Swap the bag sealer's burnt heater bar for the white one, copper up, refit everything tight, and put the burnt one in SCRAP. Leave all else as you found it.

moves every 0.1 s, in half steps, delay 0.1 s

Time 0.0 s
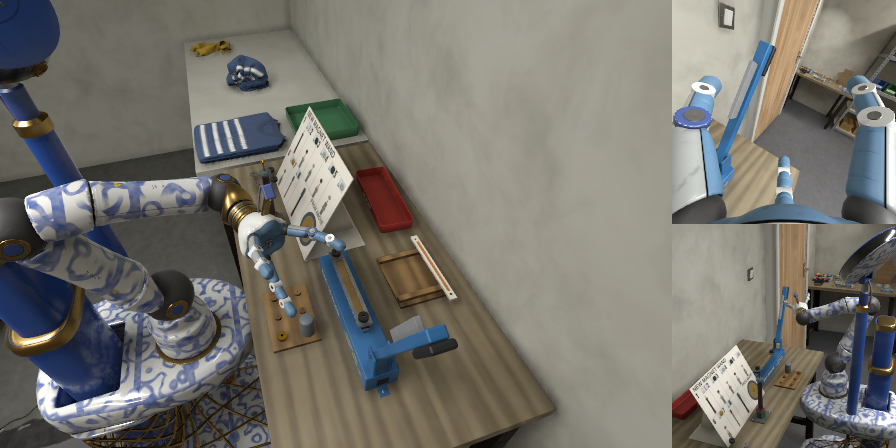C544 R483624350563508423424521439142t500418647i571541647m429541647e375601357

hold
R500496500
R500490500e500490500
R500480500e500476500
R500468500e500466500
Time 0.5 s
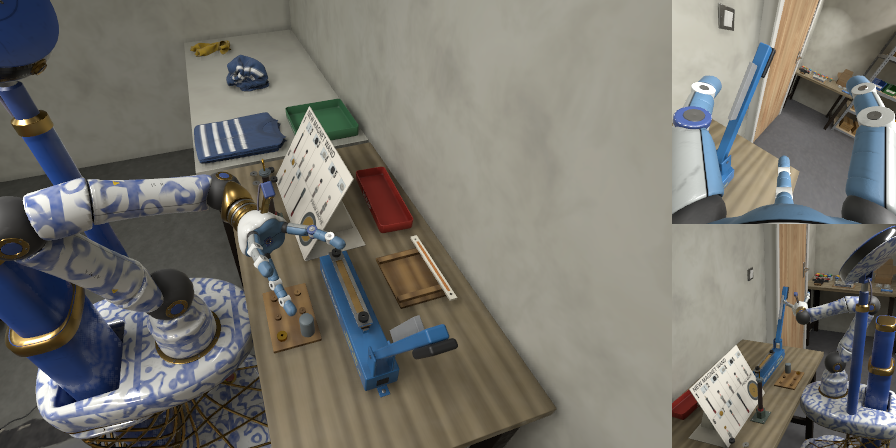C544 R483623350563508423424522439142t500418647i571541647m429541647e375601357

R500460500e500462500
R500452500e498460500
R500450500e498460499
R500454500e500460498
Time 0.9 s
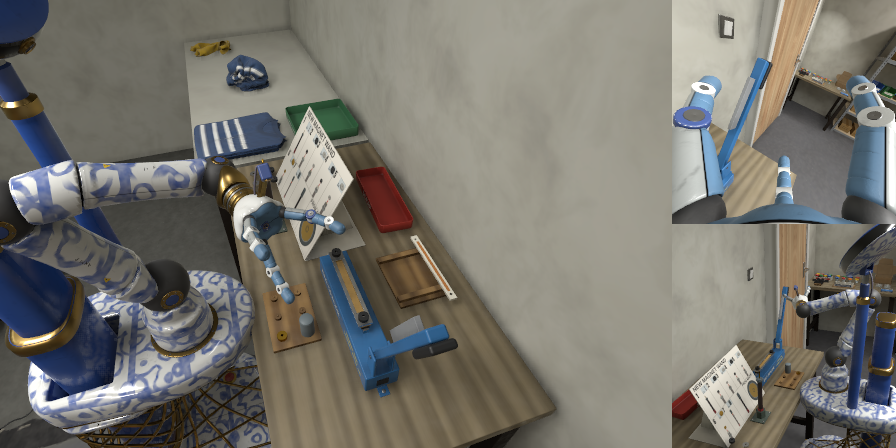C544 R483613350563508423424521439142t500418647i571541647m429541647e375592357

R500458500e500460500
R500462500e500460502
R500460500e500460500
R502458500e500460500
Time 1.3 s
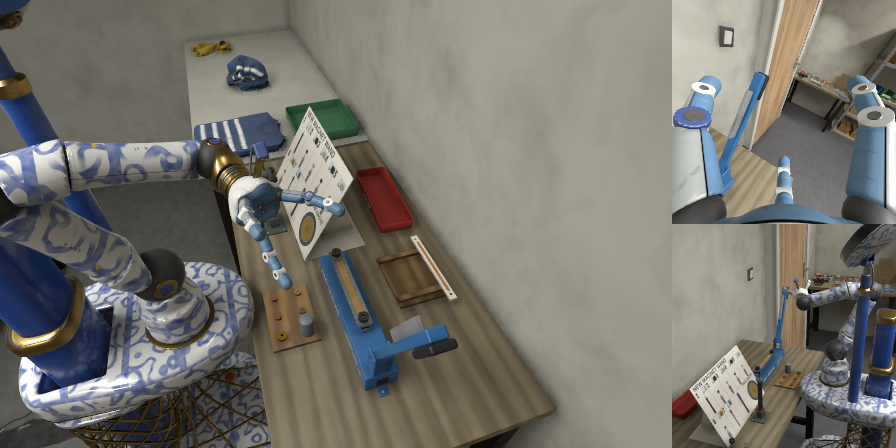C544 R483604350563508423424521439142t500418647i571541647m429541647e375584357

R500460500e500460500
R500460500e500460500
R500462500e500460500
R500462500e500460500
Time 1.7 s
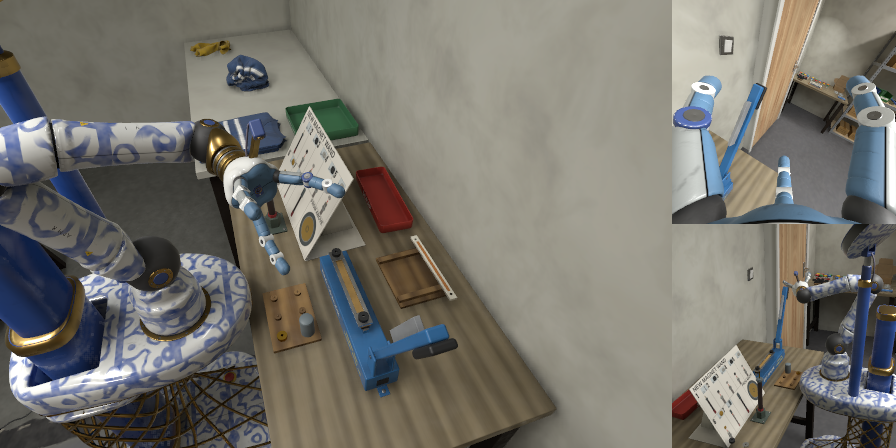C544 R483595350563508423424522439142t500418647i571541647m429541647e375575357

R500460500e500460500
R500460500e500460500
R500460500e500460500
R500460500e500460500
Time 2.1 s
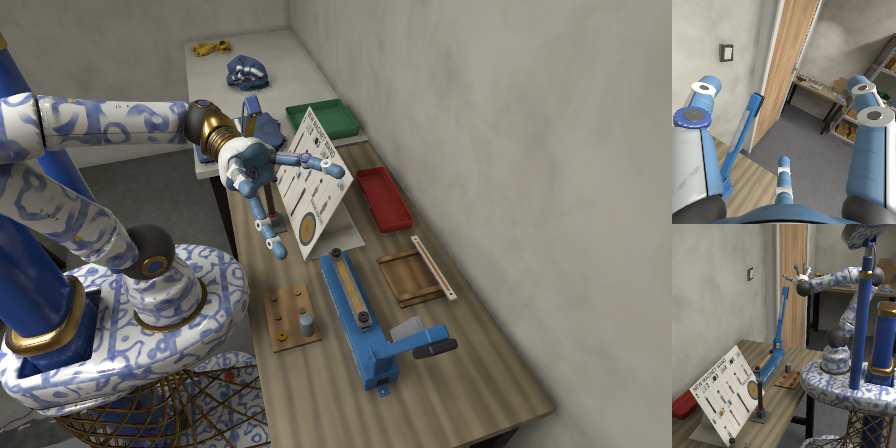C544 R483586350563508423424522439142t500418647i571541647m429541647e375566357

R500460500e500460500
R500462500e500460500
R500460500e500460500
R500464500e500460500
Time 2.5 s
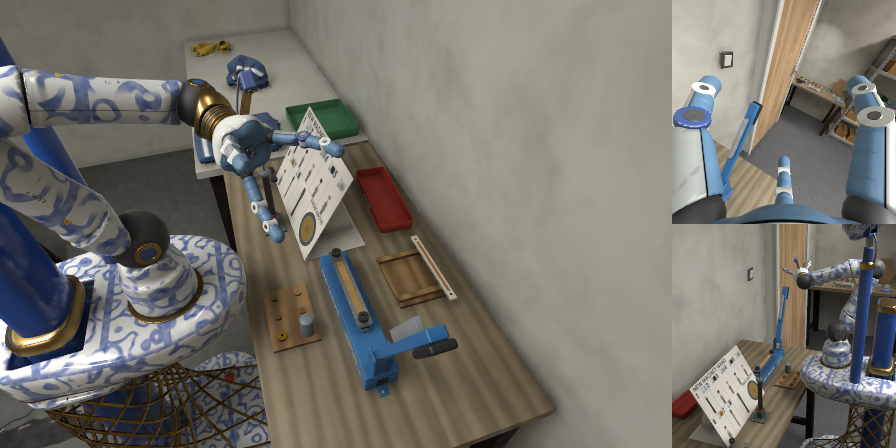C544 R483577350563508423424522439142t500418647i571541647m429541647e375557357

R500472500e502458501
R502482500e502470501
Re502488501
R500498500
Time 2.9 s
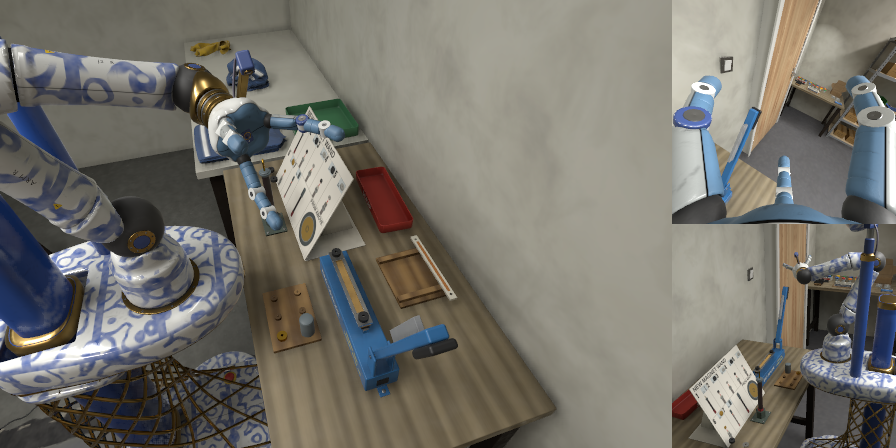C544 R483572350563508423424522439142t500418647i571541647m429541647e376549357

hold
hold
hold
B500502500
B499509500
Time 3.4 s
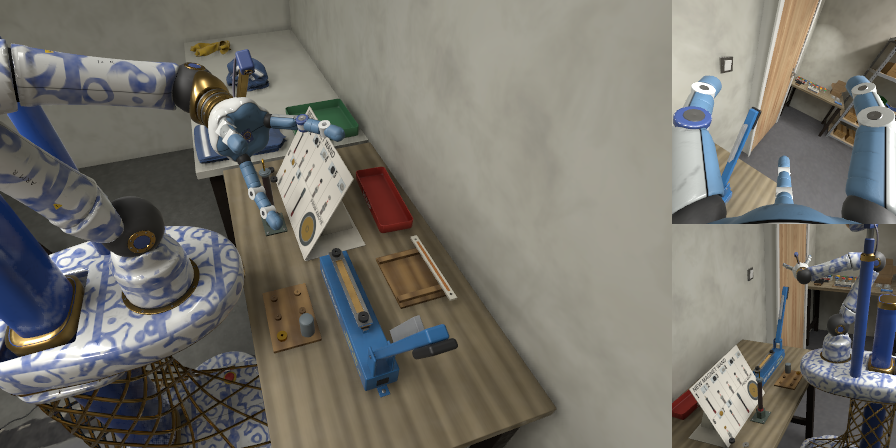C544 R483572350563508423424522439142t500418647i571541647m429541647e375549357

B498518500
B498526500
B497533500
B496538500
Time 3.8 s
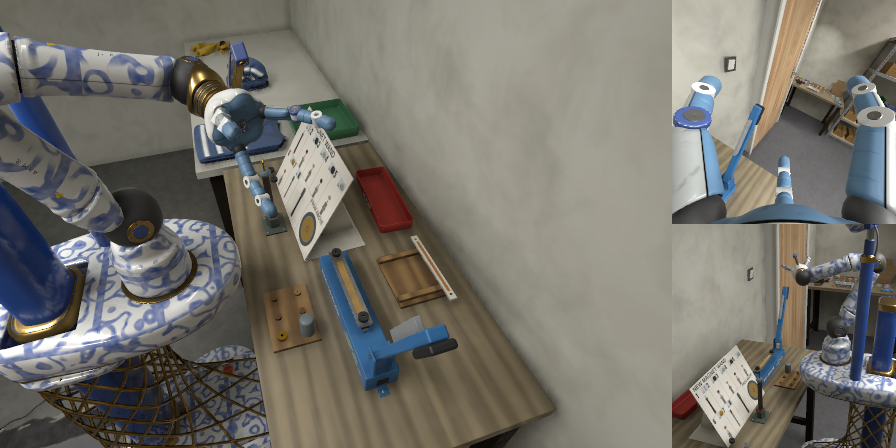C544 R480572358563508423424522439142t500418647i571541647m429541647e373549364

B496541500
B496542499
B497540499
B497537500
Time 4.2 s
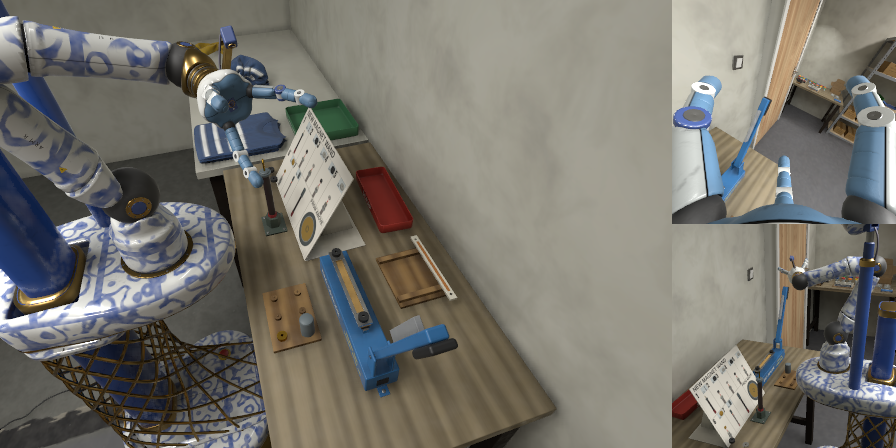C544 R473572375563508423423521439142t500418647i571541647m429541647e366549380

B497532500
B497524500
B499515500
B500507500
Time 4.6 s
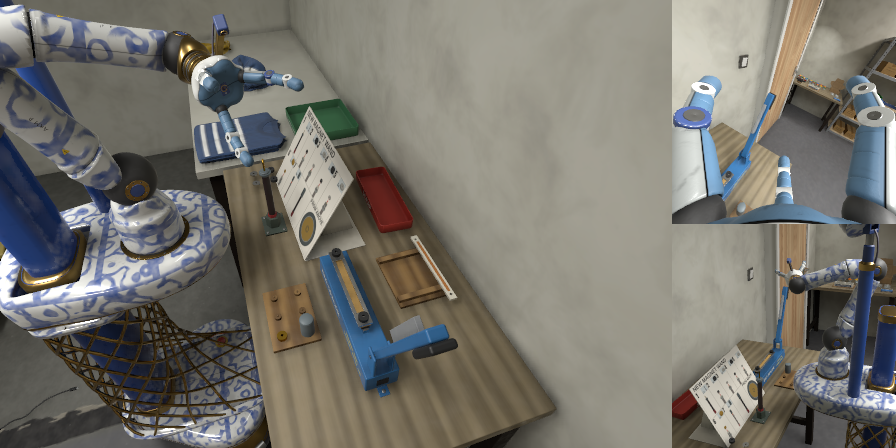C544 R467572388563507423423521439142t500418647i571541647m429541647e361549393

hold
hold
hold
hold
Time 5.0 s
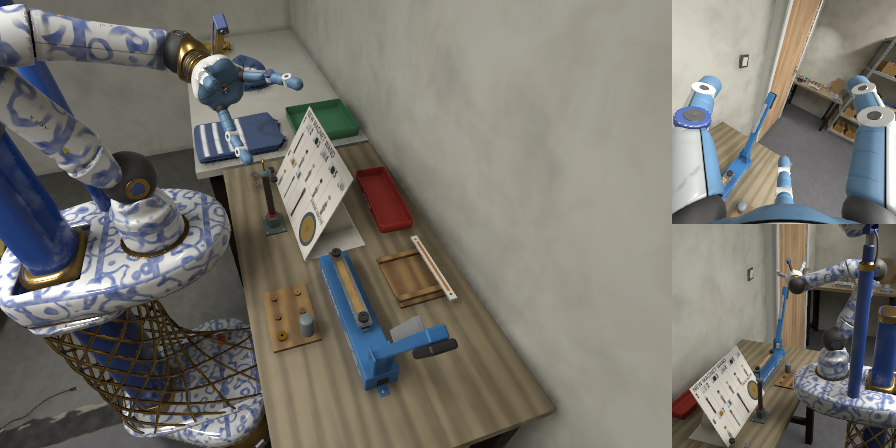C544 R468572388563508423423522439142t500418647i571541647m429541647e360549395

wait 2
R501498504501500496500
R500496508502502491500
R499494513505502488500e502494518
R500494516506502484500e502492526
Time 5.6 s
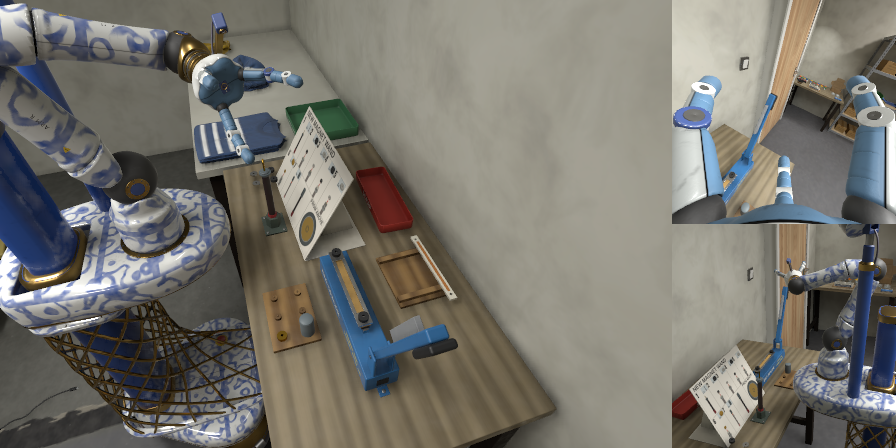C544 R467571389563506423424525440142t500418647i571541647m429541647e361548396

R501494520508502480500e507490529
R502496526511502477500e510490533
R503496530512502472500e513488536
R506498534513502468500e517488539
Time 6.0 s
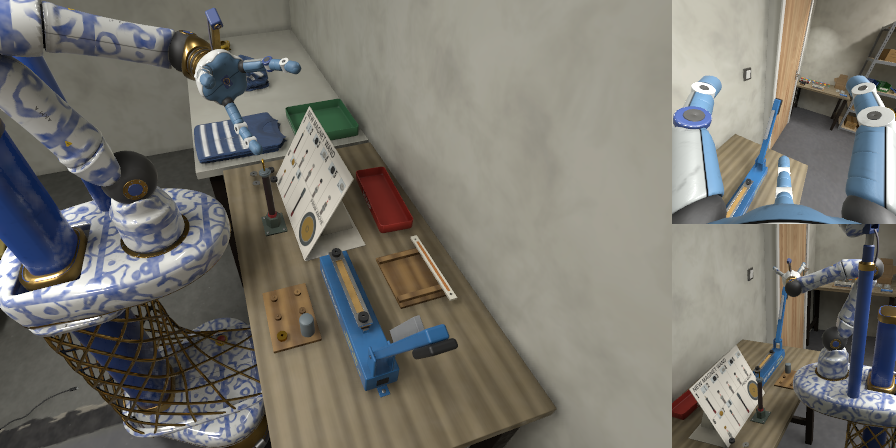C544 R468570393562502422428540443142t500418647i571541647m429541647e362546402

R509502537516500465500e522488542
R511508538518500465500e525486543
R514514540520498462500e531486546
R516522543523496460500e537488545
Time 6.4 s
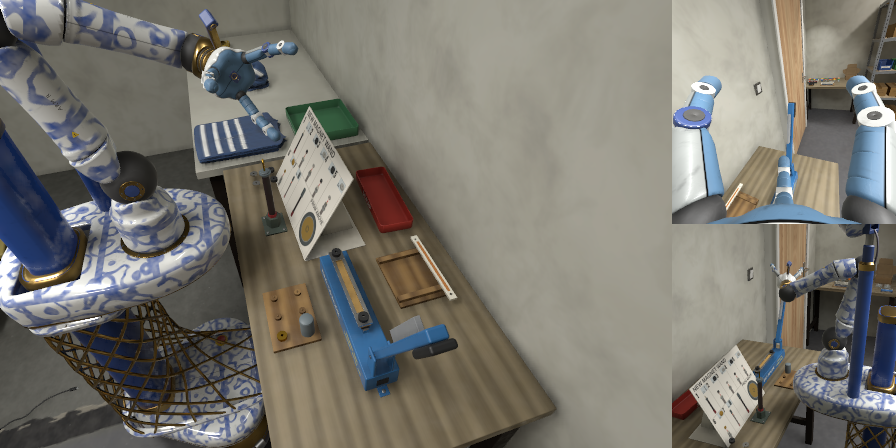C544 R469571401561495421441563450142t500418647i571541647m429541647e366543411

R518528543527496459500e541490544
R520536542531494458500e547492540
R520542540535492457500e551494535
R521550538541492455500e556494528
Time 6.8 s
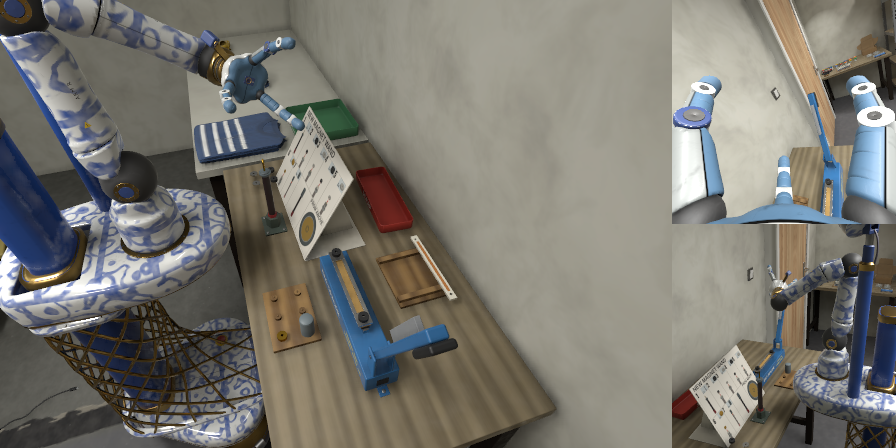C544 R473577411561492422467587465142t500418647i571541647m429541647e376541421

R520556534545492454500e563498522
R520560532549494454500e565500515
R517562529555494454500
R514562525559496453500
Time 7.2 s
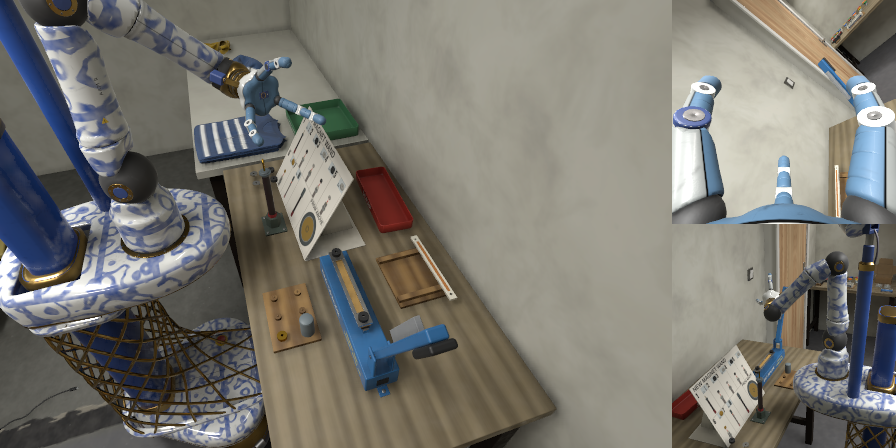C544 R477589419563496423502600496142t500418647i571541647m429541647e390540426

R509562522563500452500e567506488
R507560519568502451500e568510476
R505554513572506450500e562512465
R501546512576512449500e556514460
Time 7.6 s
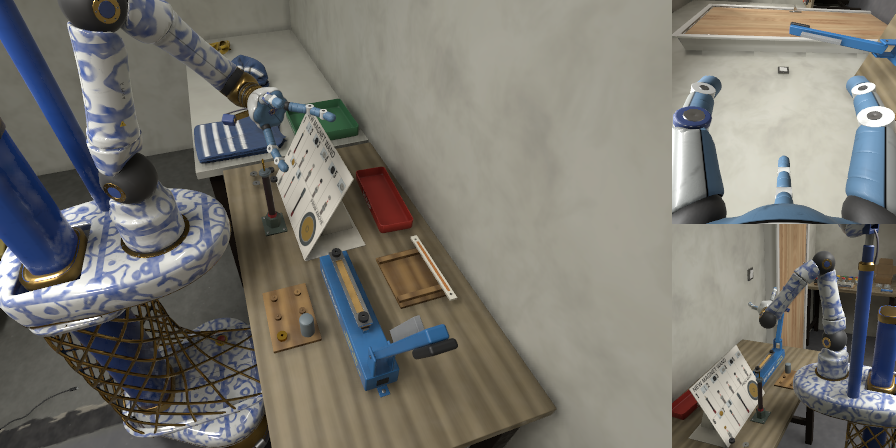C544 R480603424564509424537583541142t500418647i571541647m429541647e405542423

R497540513578516447500e550516451
R496532509580522446500e546520444
R497524505584526447500e540522433
R501524504589532450500e535526424
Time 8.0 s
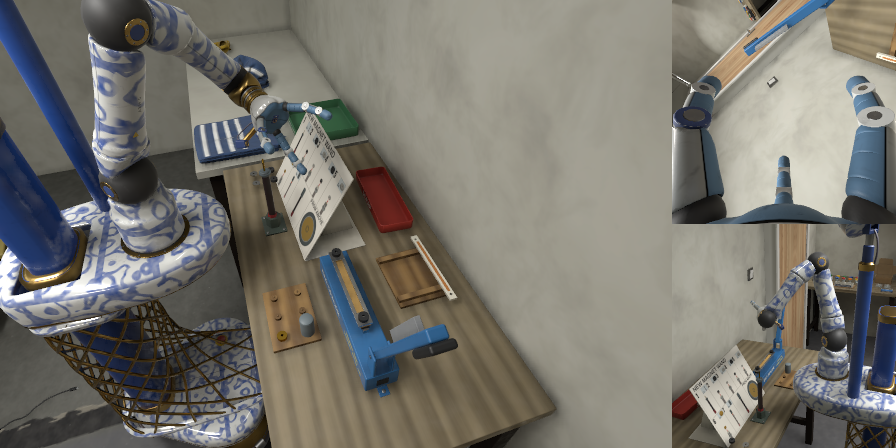C544 R479613427562528427568527568142t500418647i571541647m429541647e417546413

R508524508596538455500e531532415
R513520511605544459500e525538406
R517512510608550462500e515542400
R518498506607556464500e503548401
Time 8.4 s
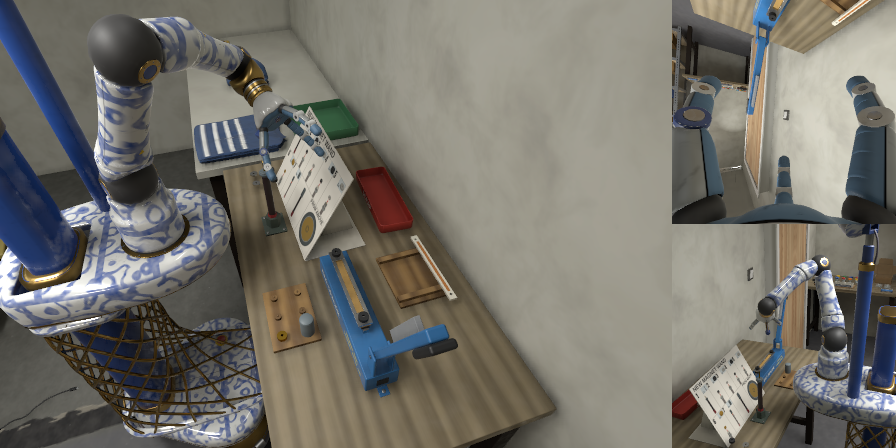C544 R480619429557557441582456536142t500418647i571541647m429541647e424553394

R516484496599560468500e491552401
R511476479588562471500e482554406
R507476461576562474500e475554413
R503480450566560474500e471554421
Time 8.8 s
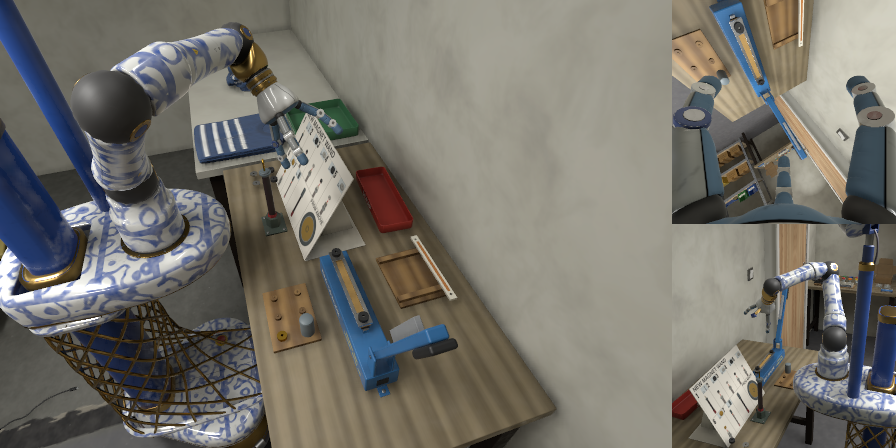C544 R483617429553579469566439457142t500418647i571541647m429541647e422564372

R497482443558560476500e465552430
R494482442553556479500e463550439
R493484444547552483500e463546447
R491486447541548484500e463542457
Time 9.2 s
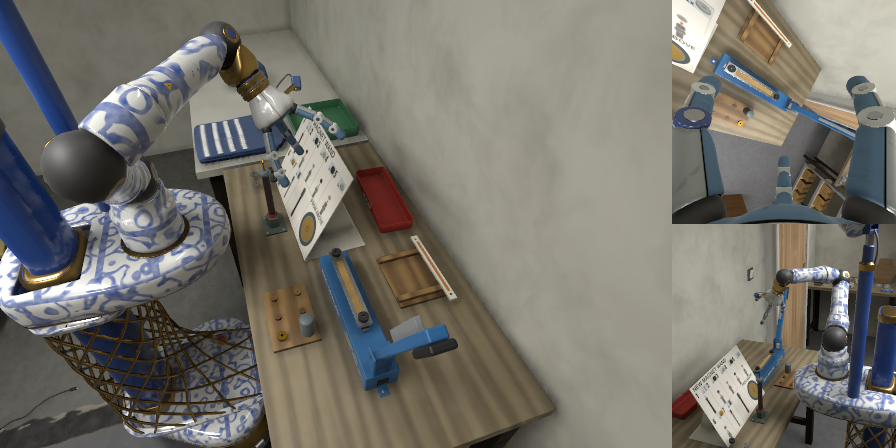C544 R483612418556581482525463411142t500418647i571541647m429541647e415576356

R488486451536542485500e465540463
R488486458532536486500e468534471
R492488465528532487500e472528476
R493492471522526491500e475522483
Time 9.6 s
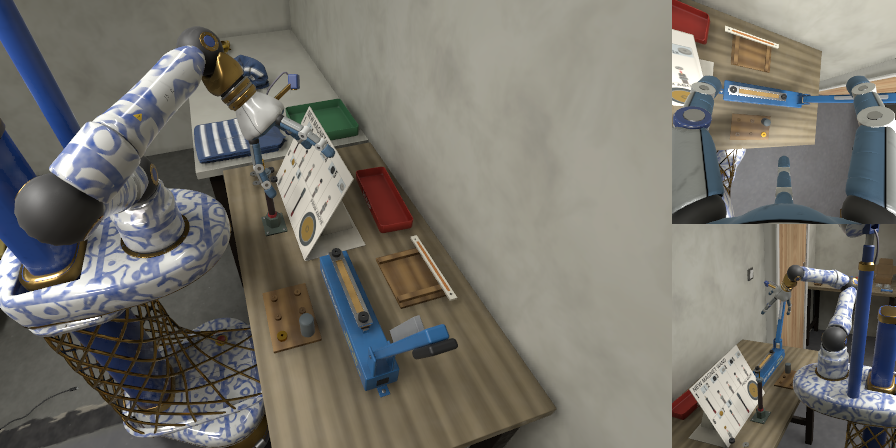C544 R481609407560579487490491401142t500418647i571541647m429541647e407585347

R493492477515518494500e481516488
R494494485509512496500e488510493
R498498492505508497500
hold
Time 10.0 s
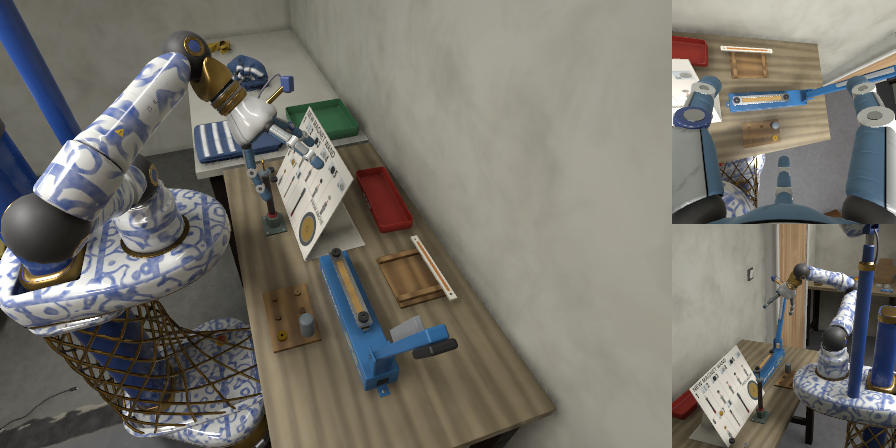C544 R479607402563577488475505403142t500418647i571541647m429541647e402589344

hold
R505512497501502504500t500501500i499500500m501500500e490490502
R513528493502504508500t500507500i494497500m506497500e483482506
R520542487504508509500t500512500i490494500m510494500e495492503
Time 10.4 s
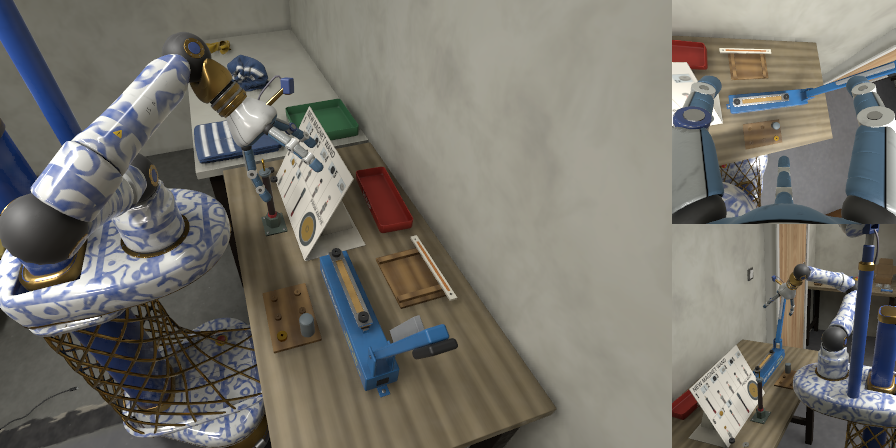C544 R480608401562577487473506404142t500418647i571541647m429541647e401588344

R524554482507510513500t500511500i490494500m510494500
R532570478508512517500t500509499i491495499m509495499
R535582475509516520500t500506500i491495500m509495500
R539590474511518522500t500505500i491494500m509494500e538528495
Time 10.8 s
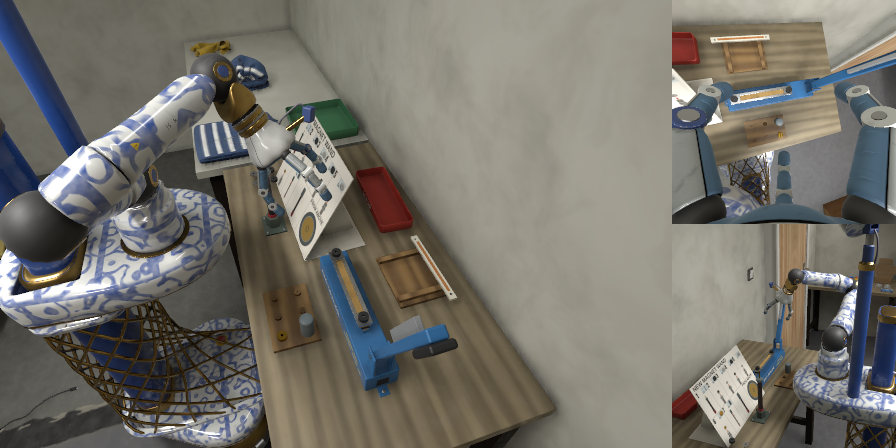C544 R485621397553584487465507407120t500431647i559534647m441534647e403589345

R542596469511518522500t500505500i490494500m510494500e546540495
R544600469511518522500t500507500i490494500m510494500e547542497
R544600469511518522500t500508500i490494500m510494500e548542501
R542600469511518522500t500508500i490494500m510494500e550544504
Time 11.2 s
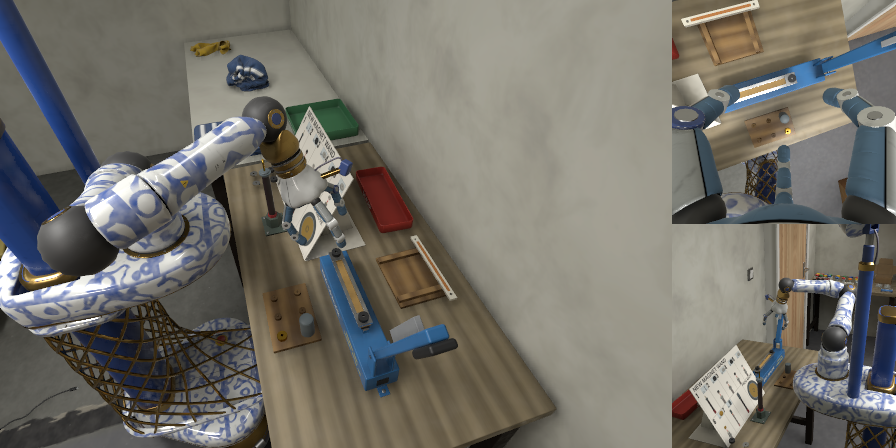C544 R494642391536593488451508413098t500439647i548527647m452527647e412596344

R544600469511518522500t500508500i490494500m510494500e550550504
R543596471511518522500t500508500i490494500m510494500e551550508
R541592474511518520500t500509500i489494500m511494500e550550513
R535582475509516519500t500510500i489494500m511494500e544548514
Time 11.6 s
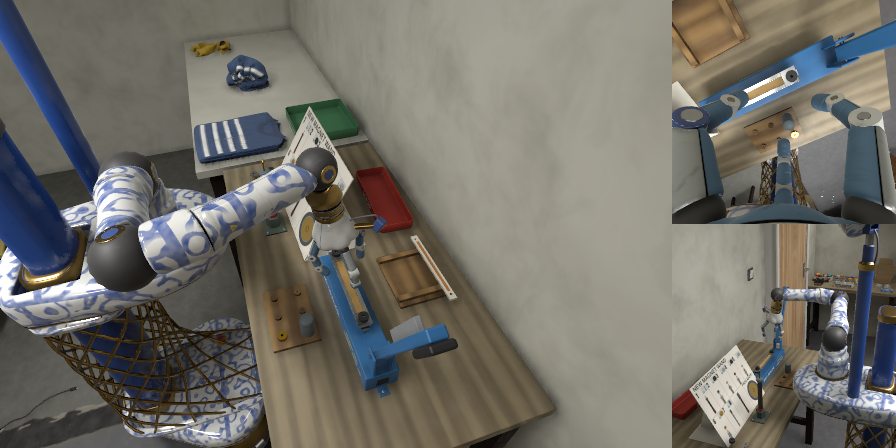C544 R503664384517598493438505421074t500449647i536521647m464521647e423607345

R530572479508514517500t500512500i489494500m511494500e541544515
R525560484507510513500t500512500i495497500m505497500e534536514
R520552487504508509500t500512500i495497500m505497500e526532512
R514540490501506506500t500513500
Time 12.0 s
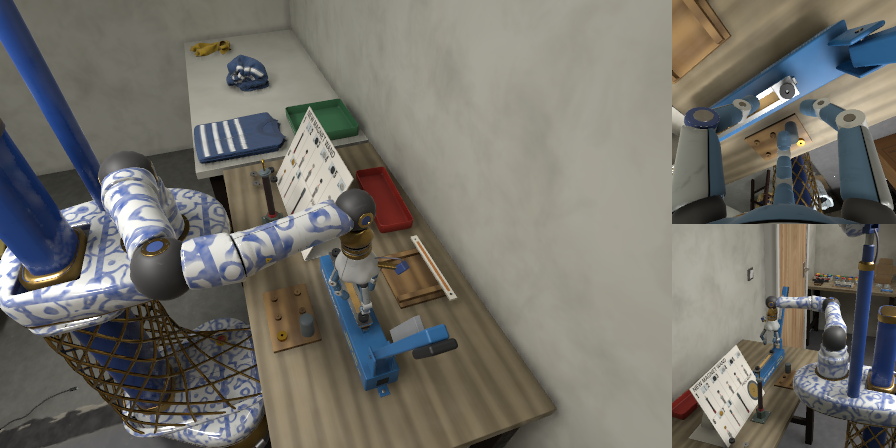C544 R509681379503600499430501429047t500462647i524514647m476514647e432616349

R509528494500504502500t500504498i492496497m508496497
R504514499t500517493i477487488m523487488
R500504500t500503500i500500501m500500501
Rt500510498i491495496m509495496
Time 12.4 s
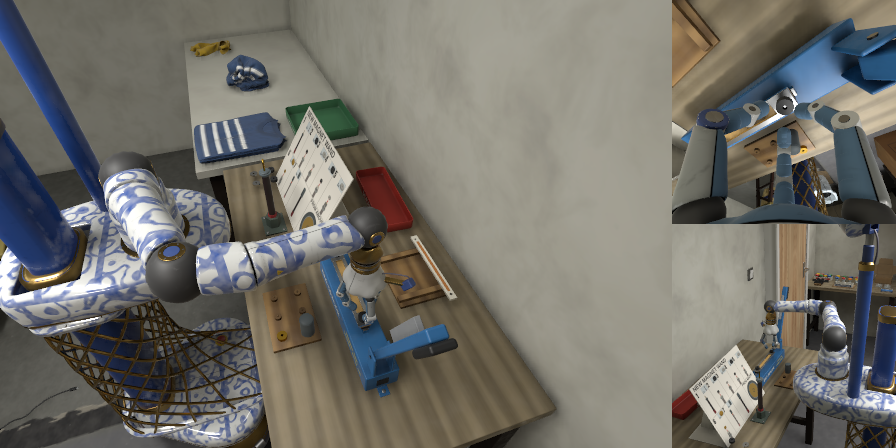C544 R511688378500600500428500431025t500474645i515509644m485509644e435620350

Rt500495503i512507505m488507505
R500500500
R501508498
R501516498
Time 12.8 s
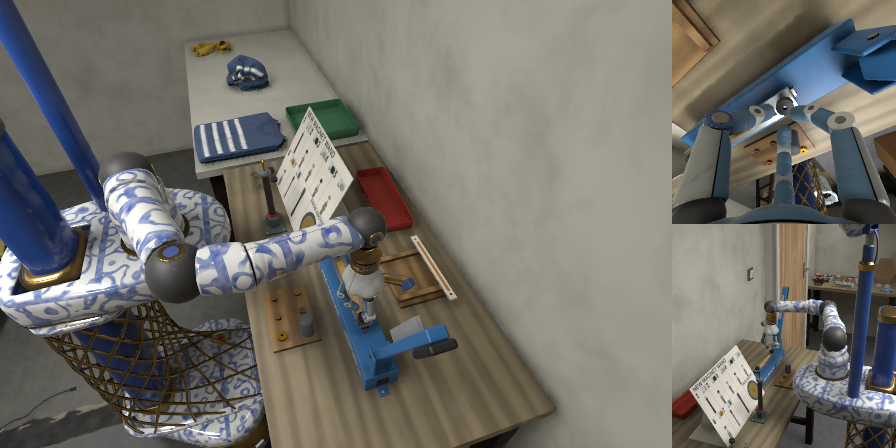C544 R511688378500600500428500431025t500477645i517510645m483510645e435620350

R501522498t500500501
R501522498
R502518500
R500514500
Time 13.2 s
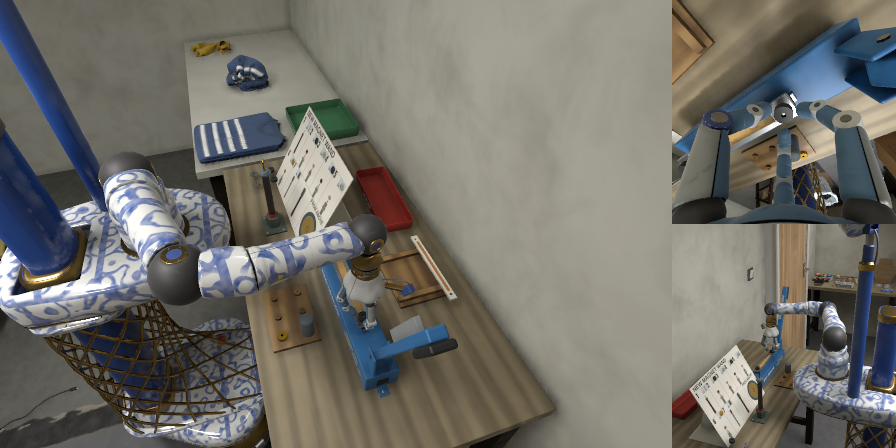C544 R512692378500600500428500431033t500476647i521512646m479512646e435622350

R500512500
R500508500
R500504500
hold
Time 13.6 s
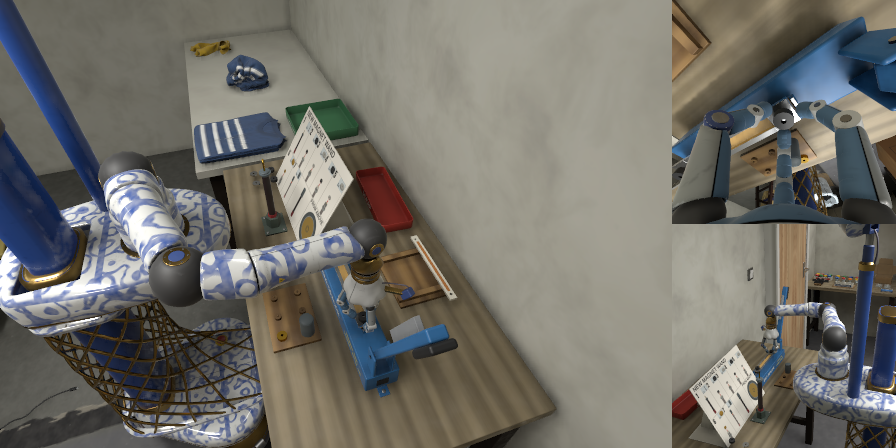C544 R512695378500600500428500431032t500476647i521512646m479512646e436623350

hold
R500500500t500505500i497498500m502499501
R500496500500498500500
R502496500500496500500t500505500m502498501e500504500
R500498500500494500500t500500499i497498500m504498500e498506499
R500498500500486500500i497498500m504498500e498506499
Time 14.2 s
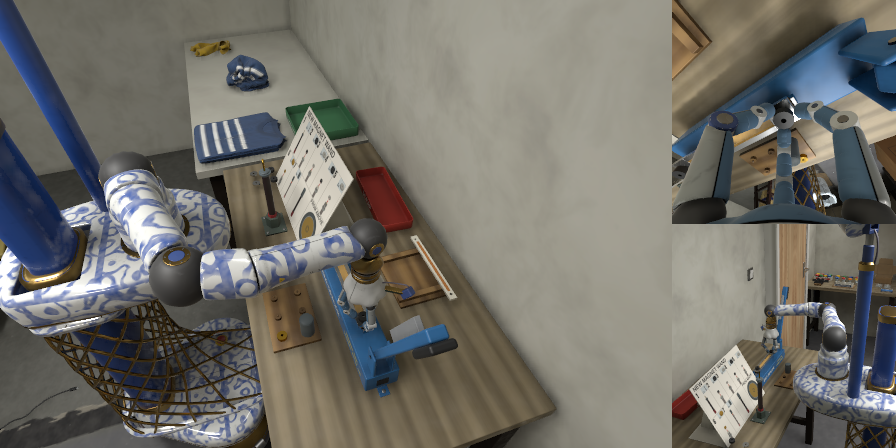C544 R512694378500600500428500430027t500479647i519511646m481511646e436623350

R500498500500472500500t500499500i497498501m504498500
R500500500500440500500t500505499i496498498m505497498
R500500500500412500500t500512495i487493492m514492492e498500499
R500500500500398500500t500519491i478487486m523487485
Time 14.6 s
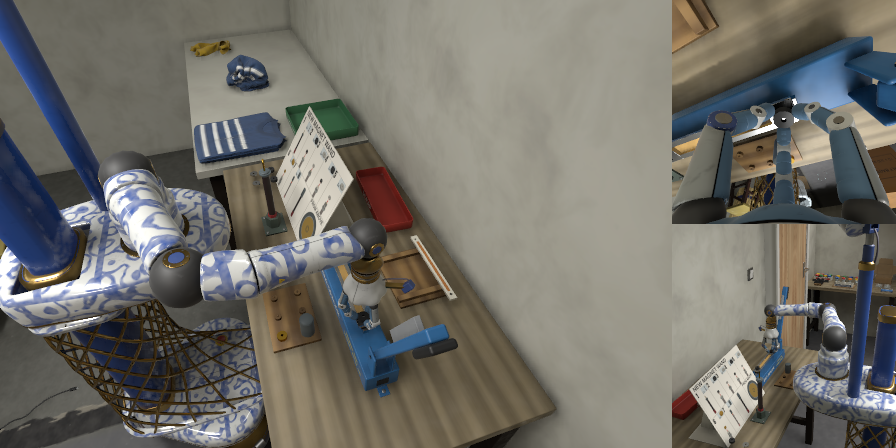C544 R512694378500600500449500414023t500480646i516510647m483509647e435623350

R500500500500396502500t500523487i473483480m529485479e502502501
R500498500500396502500t500524486i473482479m530485478e502506501
R500498500500396500500
R500498500500396500500e500498500
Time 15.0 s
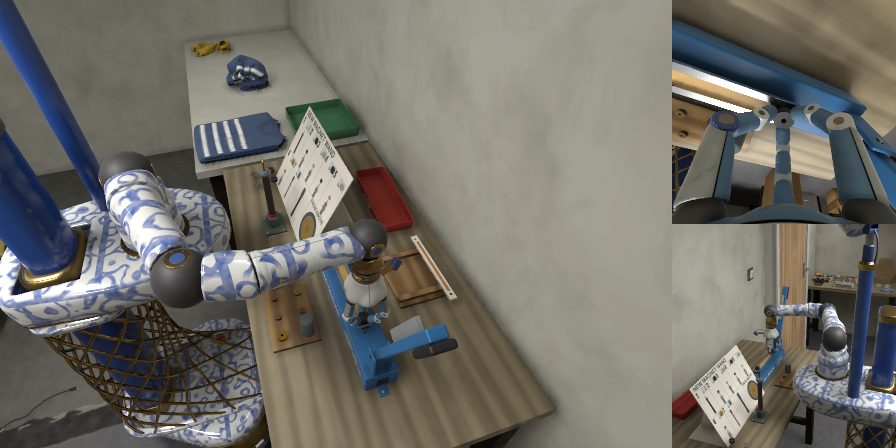C544 R512695378499600500525501403018t500483645i514509645m484507645e436624350

R500498500498396500500e500502500
R500498500500396500500e498504499
R500498500500394502500
R500498500500394502500e500502500
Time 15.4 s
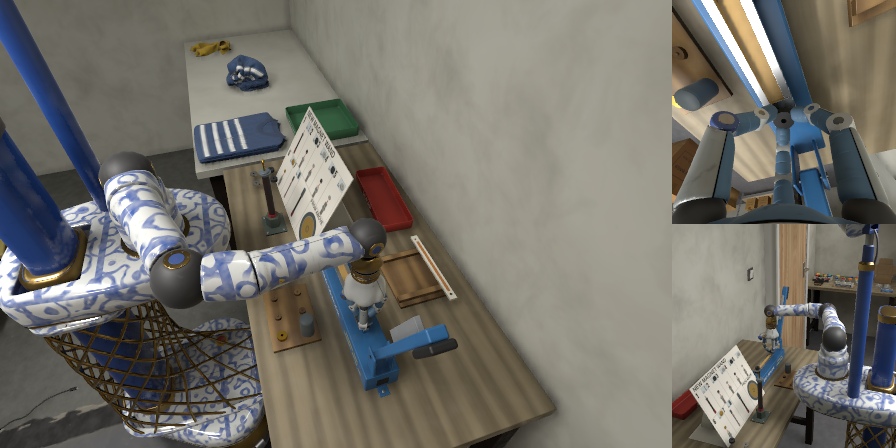C544 R512695378500600500587500450018t500483645i514509645m484508645e435624350

R500498500500396500500
R500498500500396500500e498500499
R500498500498396500500e500502500
R502498500498396500500
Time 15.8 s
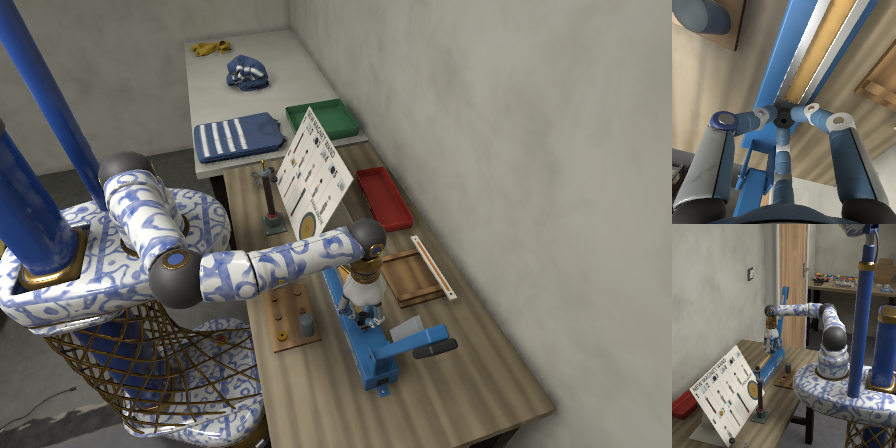C544 R511695378500600500596500528018t500483645i514509645m485508645e435624350

R502498500500396502500i474482480m530486479e502500501
R500498500500396502500
R500498500500396500500e500504498
R500498500500396500500
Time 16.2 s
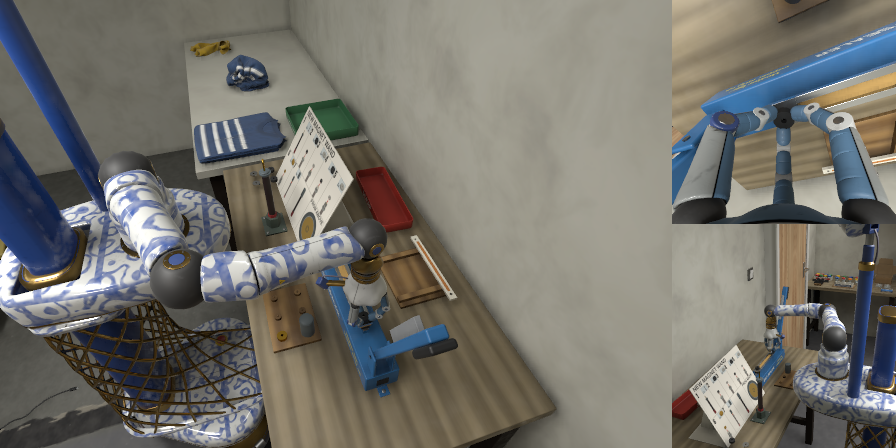C544 R511694378500600500547500588018t500483645i514509645m485508645e435624350

R500498500498394500500e500502498
R500498500498394500500
R500498500500396502500e500500500
R500498500500396502500
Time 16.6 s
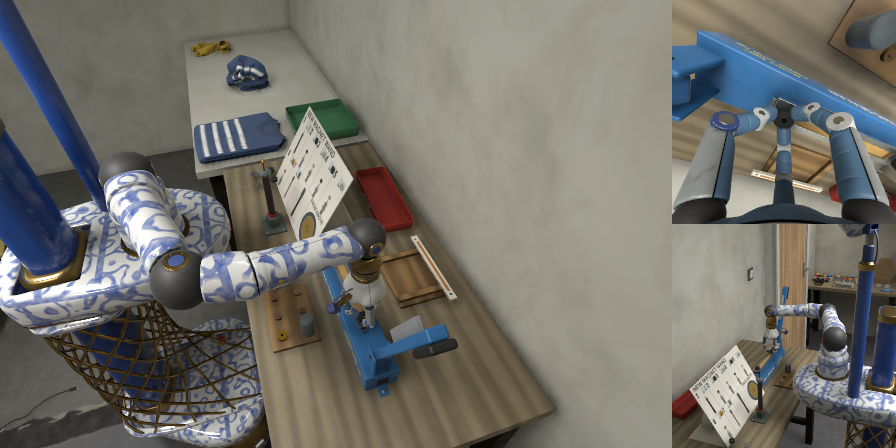C544 R511694378500600500468500595018t500483645i514509645m485508645e435624350

R500498500500396500500e502502500
R500498500500396500500
R500498500500396500500e502502500
R500498500500396500500
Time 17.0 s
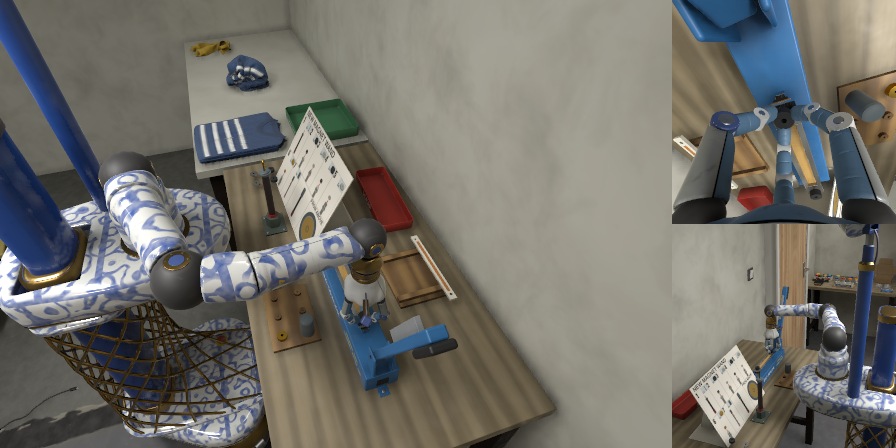C544 R511694378500600500410500544018t500483645i514509645m485508645e435624350

R500498500500402500500e501502498
R500498500500440500500
R500498500500480500500
Rt500521489i476485483m527487482
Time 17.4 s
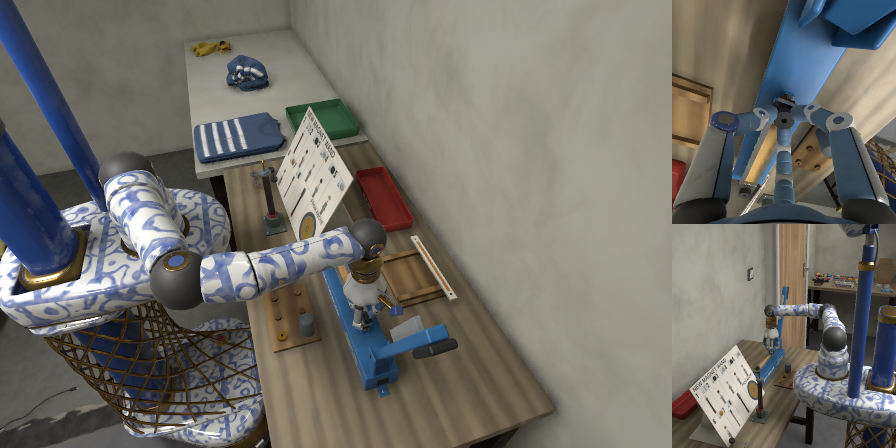C544 R512694378500600500402500480018t500483645i515509645m485508645e435625350

Rt500516492i481488488m521490487
R500498500500500500500
hold
Rt500508496i490493494m511495494
R500498500500504500500t500501500i499500500m501500500
R500496500500510500500t500499500i501500500m499500500
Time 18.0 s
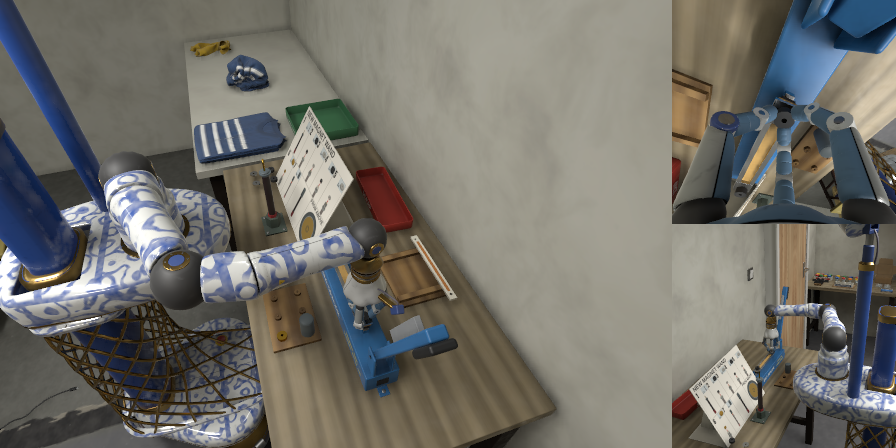C544 R512694378500600500402500479019t500483645i515509645m485509646e435625350

R500496500500516500500t500499500i501500500m499501500
R500496500500538500500t500498499i501501499m499501499
R500496500500574498500i501501499m499501499e500502498
R500498500500598498500t500498499
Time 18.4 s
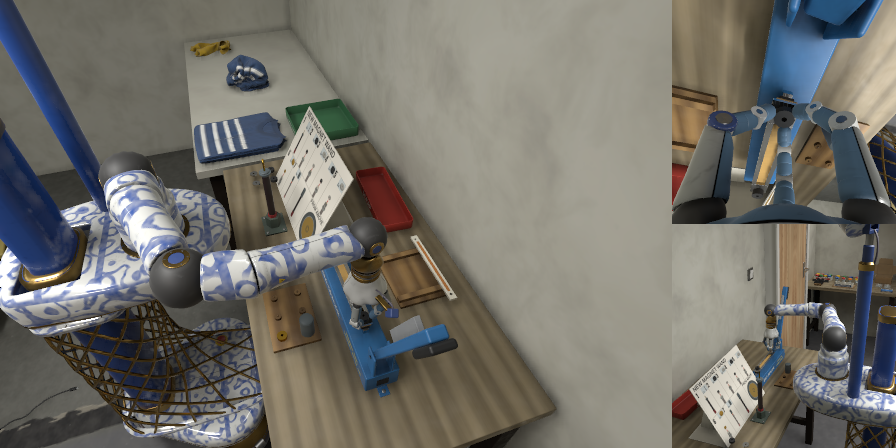C544 R512694378500600500400500503024t500480645i517510646m483511646e435624350

R500500500500604500500t500499500m499500500e502500501
R500500500500606500500t500499501i501501501m498500501
R500500500500606500500t500499501e500502500
R500498500500606498500t500499501i502501501m498501501
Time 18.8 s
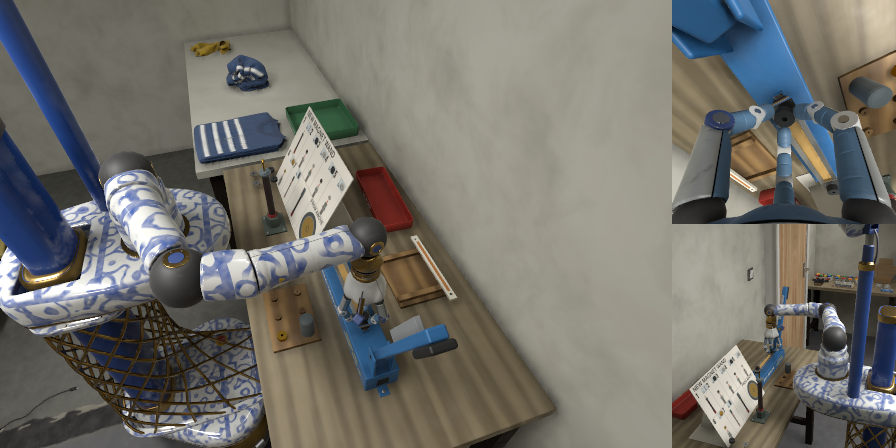C544 R512694378500600500432500574027t500479646i518511646m481511646e435623350

R500500500500606498500t500498500e498502499
R500500500500606500500t500498500
R500500500502606500500e500500500
R500498500500606498500i501500500e498502499
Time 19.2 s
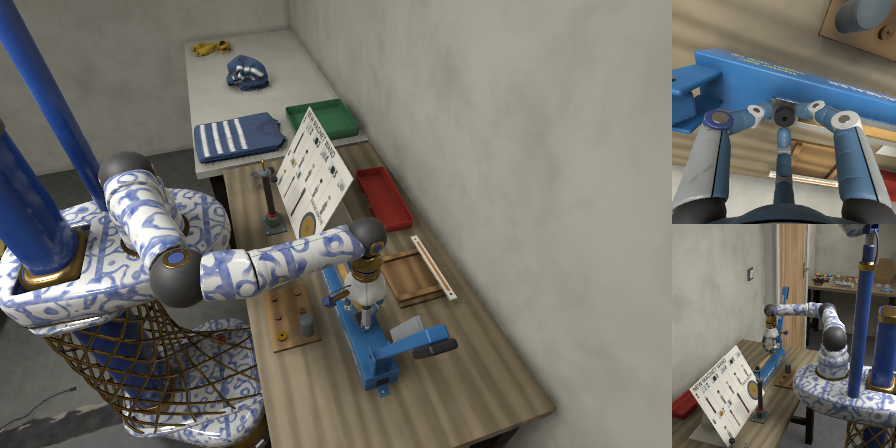C544 R512694378500600500507500600030t500477646i520512646m480511646e436623350

R500498500500606498500
R500500502502606500500e500502500
R500500500502606500500
R500500500500606500500e502498501
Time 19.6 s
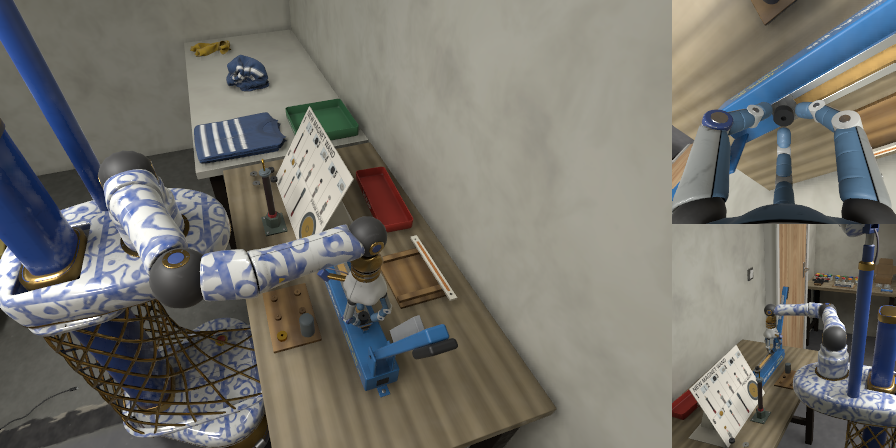C544 R512694378500600500578500563031t500476646i520512646m480512646e435624350

R500500500500606500500
R500500500500606498500e498500499
R500498500500606498500
R500498500500606500500e502502501
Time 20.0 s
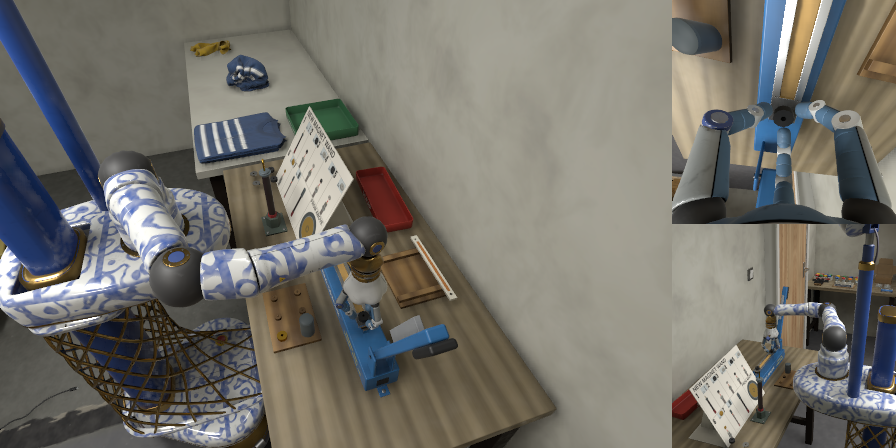C544 R512694378500600500599500487031t500476646i520512646m480512646e436623350

R500500500500606500500
R500500500500604498500e498502499
R498498500500606498500
R500500500501606498500e498496499
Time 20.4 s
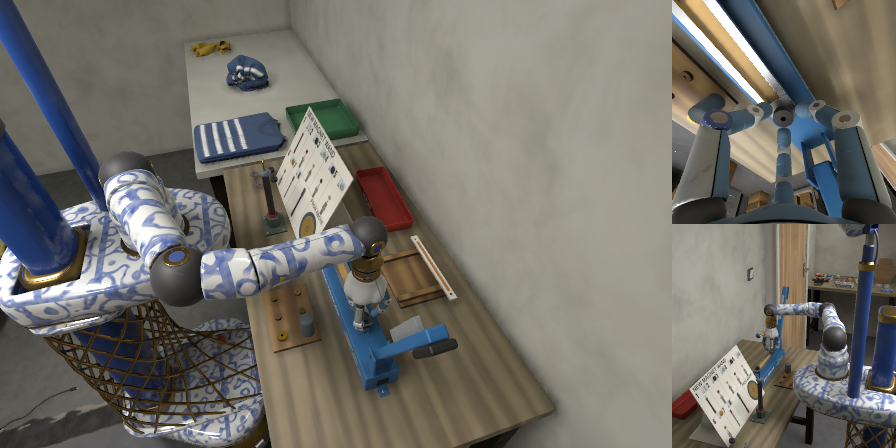C544 R512693378499600500559500419031t500476646i520512646m480512646e436623350

R500502500501606498500e495502497
R500502498500606500500
R500502500500606500500e502498501
R500502500500606498500e498504499
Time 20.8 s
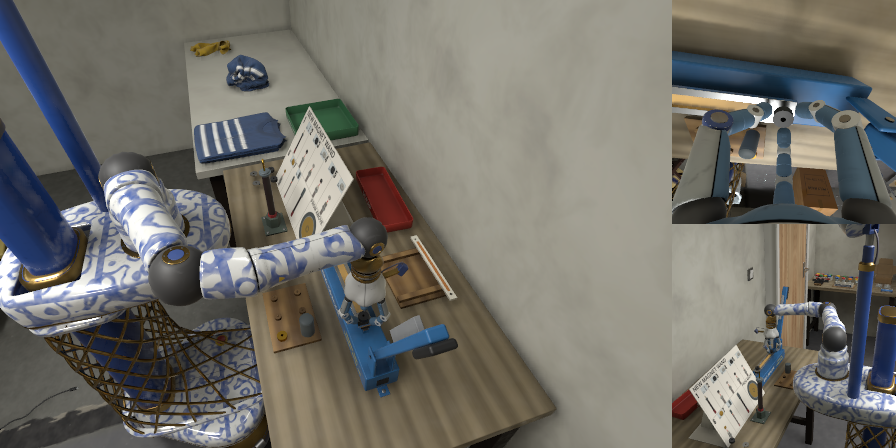C544 R512694377499600500481500402031t500476646i520512646m480512646e436622350

R498502500500606498500
R498500500500582500500e500498500
R500500500500538500500
hold
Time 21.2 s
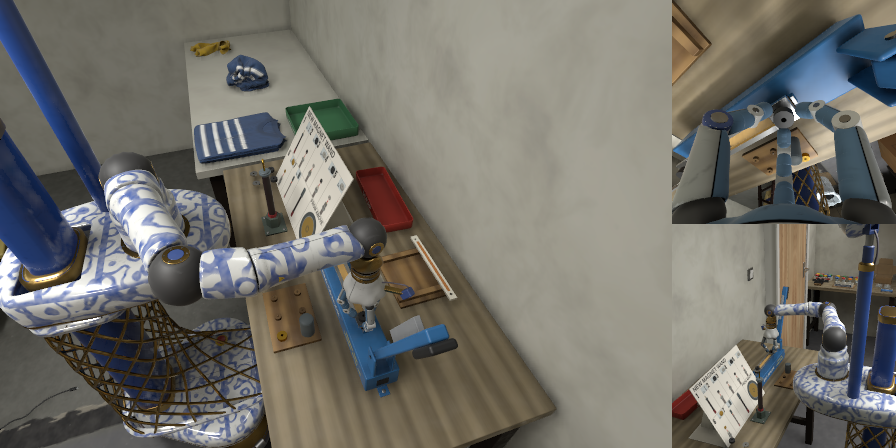C544 R511694378500600500424500435031t500476646i520512646m480512646e436622350

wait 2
Rt500503500i497498500m504498500
R500498500500498500500
R500498500500496500500t500503500i497498500m504498500
R500500500500494500500t500503501i496498500m503498500
